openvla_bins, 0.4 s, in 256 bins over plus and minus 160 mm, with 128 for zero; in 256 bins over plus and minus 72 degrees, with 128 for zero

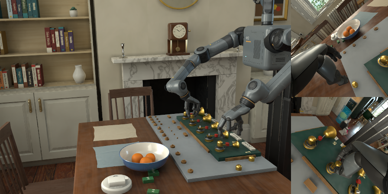R 287 109 1799, 3 97 24, 90 -13 42, 18, tips 17 28 123, 25 63 124, 6 63 124, -14 42 57. L 372 159 1271, 3 97 24, 98 -7 18, 63, tips 17 -7 124, 27 -86 125, 6 -87 125, -13 -40 67. Base. Camera 654, -3 -97 -24

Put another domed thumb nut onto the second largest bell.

129 138 131 128 128 128 9 128 128 128 128 128 128 128 128 128 128 128 128 128 128 128 128 128 128 167 128 128 128 128 128 128 128 128 128 128 128 128 128 128 128
